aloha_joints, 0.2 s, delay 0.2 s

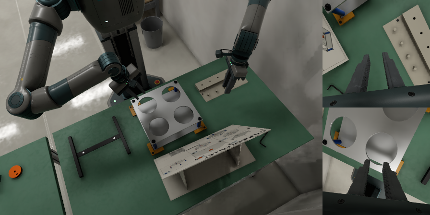R joints 72 37 -77 130 -101 85 77, 452 -69 164, 0 27 -96, 22 -94 -27, 29. L joints 83 55 -91 104 -92 76 -64, 605 305 142, 6 -15 -99, -93 36 -11, 29. Torso joints 800. Base. Camera 1015 -161 1013, -46 15 -87, 44 90 -7
[1.456, 0.968, -1.589, 1.812, -1.607, 1.319, -1.109, 0.22, 1.249, 0.647, -1.341, 2.265, -1.755, 1.481, 1.348, 0.22, 0.800, 0.000, 0.000, 0.000]

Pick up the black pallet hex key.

[1.434, 1.213, -1.572, 1.819, -1.494, 1.226, -0.761, 0.22, 1.242, 0.685, -1.297, 2.199, -1.698, 1.286, 0.346, 0.22, 0.800, 0.000, 0.000, 0.000]
